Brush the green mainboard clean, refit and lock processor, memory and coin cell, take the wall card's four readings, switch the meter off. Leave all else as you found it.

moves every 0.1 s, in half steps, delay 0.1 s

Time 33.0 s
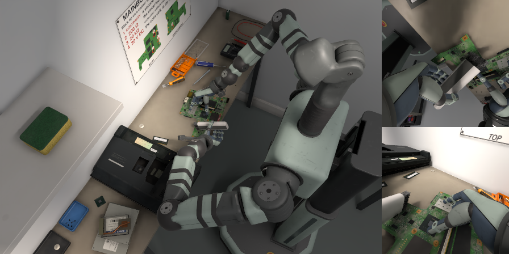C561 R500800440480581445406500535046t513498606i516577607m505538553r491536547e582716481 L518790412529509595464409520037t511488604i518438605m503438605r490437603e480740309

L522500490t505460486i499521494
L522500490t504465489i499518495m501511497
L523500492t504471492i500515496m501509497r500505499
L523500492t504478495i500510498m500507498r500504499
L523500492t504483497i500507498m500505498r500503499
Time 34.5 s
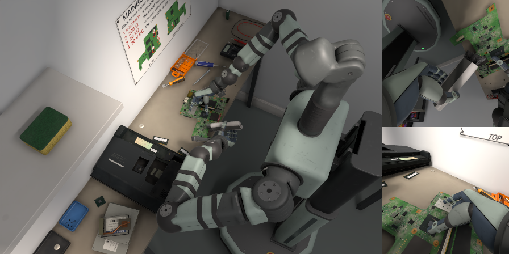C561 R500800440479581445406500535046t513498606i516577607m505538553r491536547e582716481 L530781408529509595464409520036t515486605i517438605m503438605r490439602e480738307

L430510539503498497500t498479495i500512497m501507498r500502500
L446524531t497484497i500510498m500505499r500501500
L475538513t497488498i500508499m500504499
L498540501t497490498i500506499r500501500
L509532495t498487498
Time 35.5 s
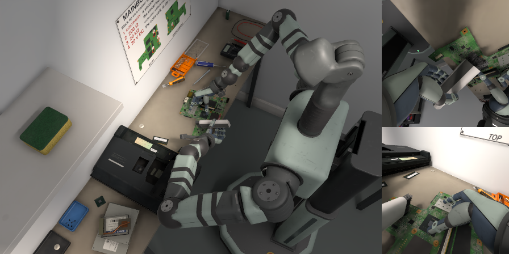C561 R500800440480581445406500535046t513498606i516577607m505538553r491536547e582716481 L520790415528507596463409518036t511487604i518439605m503438605r489437602e481740310

L522500490t505464488i500517495m500510497r500504499
L522500490t505470492i500514497m500509498r500503500e505512495
L521500492t504477495i500510498m500507498r500502500
L521500492t503482497i499508499m500505499r500502500
L520502490t503486498i499506499m499504499r500502500
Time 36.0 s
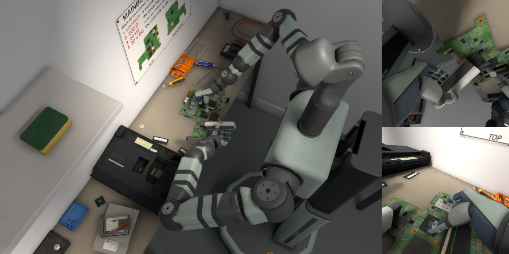C561 R500800440480581445406500535046t513498606i516577607m505538553r491536547e582716481 L526790412528507596463409517037t512487605i518439605m504438605r490437602e482743309

L522502490t503489499i500504499r500501500
L520500490m500503499
L519488493t504483498i500507499m500505499r500502499
L513470494t505473494i499512498m500507498r500503499
L508456498t503463488i499520495m500511497r500505499
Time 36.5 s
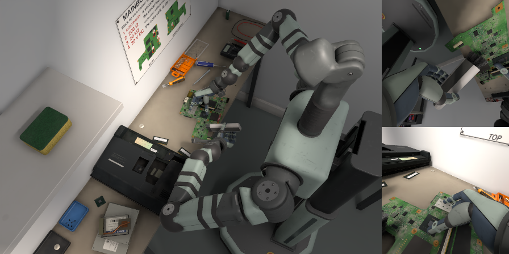C561 R500800440480581445406500535046t513498606i516577607m505538553r491536547e582716481 L531789410528507596463409518038t514488605i518438605m504437605r490437602e482743309

L502456499t502463487i499522494m500512496
L486468508t500468489i500520494
L459484523t500471491i500518495m501510497r500503500
L437500535t499476494i500515497m501509498r500502500e497492513
L432510539502500499500t498481496i500512498m501507499
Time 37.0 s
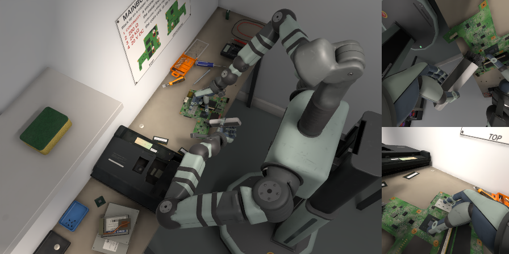C561 R500800440480581445406500535046t513499606i516577607m505538553r491536547e582716481 L528781412528507596463409518036t515486605i517437605m503438605r490438602e480737310

L448512530t497485497i500510498m500506499
L473508514t497488498i500508499m500505499r500501500
Lt497490499i500507499m500504499
Lt498487498i500507499
L502498499t499480496i500511498m501506498r500502499
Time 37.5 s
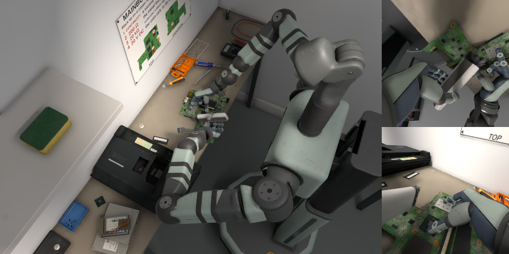C561 R500800440480581445406500535046t513498606i516577607m505538553r491536547e582716481 L517783418528506596463409517038t513488605i517437606m503438606r489438603e480737313

L502510499t501473493i500514496m501508497r500503499
L502528499t501472492i500515496m501509497
L503538497
L507532496t501471492i500516496
L511520495t501470492
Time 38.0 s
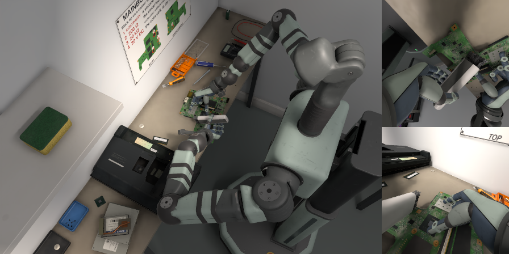C561 R500800440480581445406500535046t513498606i516577607m505538553r491536547e582716481 L518787418528506596463409517037t513487605i518438605m504438605r489438602e480740313

L516508491t502471492
L520502490t503474494i499513497
L522498490t503478496i499511498m499507498r500503500
L522498490t503481496i499509498m499506498r500502500
L522500490t504483498i499507499m499505499
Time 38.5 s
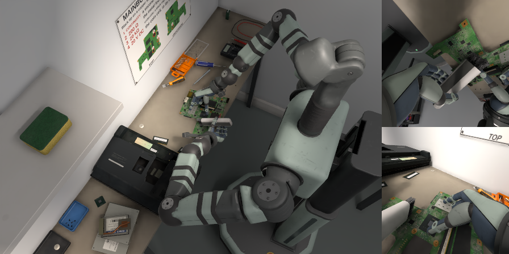C561 R500800440480581445406500535046t513498606i516577607m505538553r491536547e582716481 L522790417528506596463409517037t511487605i518439605m504438605r489437602e481742312

L521500492t504485498m500505499
L523500492t504479496i499510498m500507498
L521502492t504474494i500513497m500508498r500503499
L520502490t504473493
L520500490t505472493i500513497
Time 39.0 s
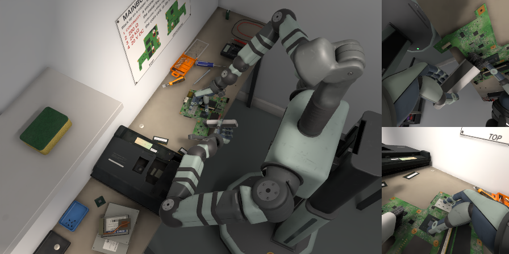C561 R500800440480581445406500535046t513498606i516577607m505538553r491536547e582716481 L528790415528506596463409517037t511488605i517439605m503438605r489437602e482743312

L522500490t505473493e505512497
L519490493
L515470494t505475494i499512497
L508454498t502476495
L502456499t500478495
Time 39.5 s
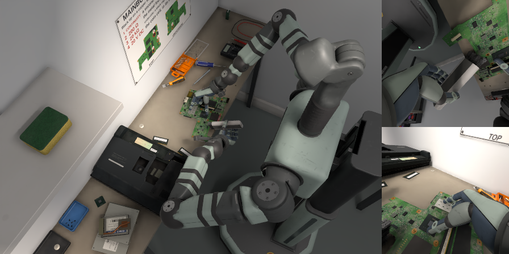C561 R500800440480581445406500535046t513498606i516577607m505538553r491536547e582716481 L532787413528506596463409517037t515486605i518437605m503438605r489438602e482743311

L482468509
L453482525t499478495
L430500539
L423512543e498494523
L440522533e503510520
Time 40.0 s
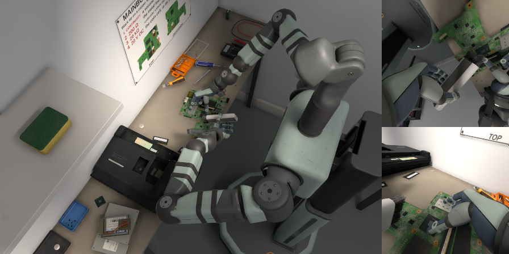C561 R500800440480581445406500535046t513498606i516577607m505538553r491536547e581716481 L524781417528506596463409517037t515487605i517437605m503438605r489438602e480737314

L471536514e505516511
L496540501e507520504
L507532496t498478495
L515518494
L520510490
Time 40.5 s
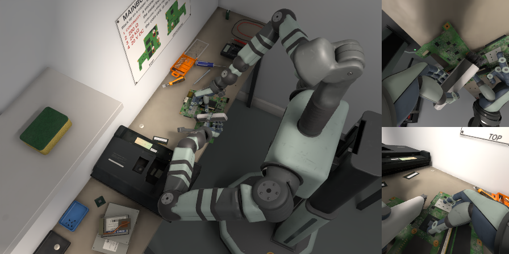C561 R500800440480581445406500535046t513498606i516577607m505538553r491536547e582716481 L517789422528506596463409517037t513487605i517438605m503438605r489437602e481741316

L524502489t502475494r501502500
L522500490
L524498489
L524498489t504475494
L524498489
